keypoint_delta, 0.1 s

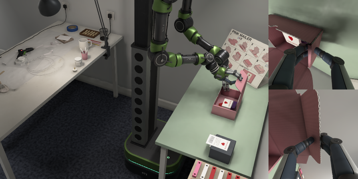R 636 1019 1440, 87 7 -48, 6 -100 -3, 0, tips 0 -6 143, 12 9 147, -12 10 146. L 631 1193 1579, 14 84 -53, 43 43 79, 5, tips 0 10 144, 12 -10 147, -12 -14 145. Base. Camera 2052, 0 60 80, 100 0 0

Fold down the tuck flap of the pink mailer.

R490543504502459498497459501t500514493i500479490m500482491 L500500500497497497502501505t500482490i500519490m500514494 B500500500
